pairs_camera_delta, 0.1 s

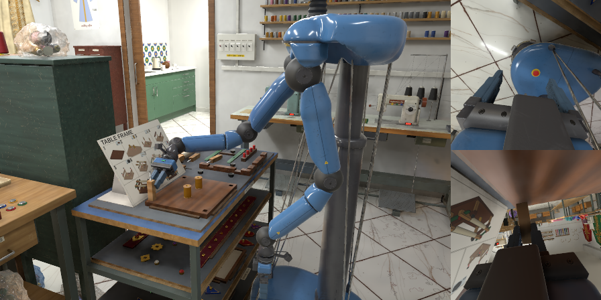R -291 139 1411, -34 71 -61, 92 12 -37, 23. L 151 535 1359, 0 95 31, 15 -30 94, 94. Base. Camera 1436, 0 -95 -30

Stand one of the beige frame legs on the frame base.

R: position x=+1 y=+2 z=+1 rotation rx=+0.3 ry=+0.1 rz=-0.4 grip=+16 | L: position x=+0 y=+0 z=+0 | base forward=+0 left=+0 turn_left=+0.0
